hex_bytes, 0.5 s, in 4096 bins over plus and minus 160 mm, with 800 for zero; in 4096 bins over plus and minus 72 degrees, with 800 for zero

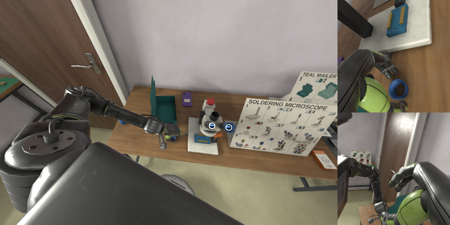R 250 114 61, -71 71 -4, -58 -54 61, 46, tips 15 16 124, 24 77 126, 7 77 125, -10 40 66, -21 39 59. L 26 637 281, 1 100 -1, -92 0 -38, 51, tips 15 -14 124, 24 -81 126, 6 -78 126, -10 -40 66, -21 -39 59. Base. Head 26 53. Camera 663, 0 80 60, 100 0 0

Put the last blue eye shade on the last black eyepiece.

80080080080080080084A8008008008008008008008008008008008008008008007FB80384F800800800A598027B38008008778017FF876800800800800800800800800800800800800
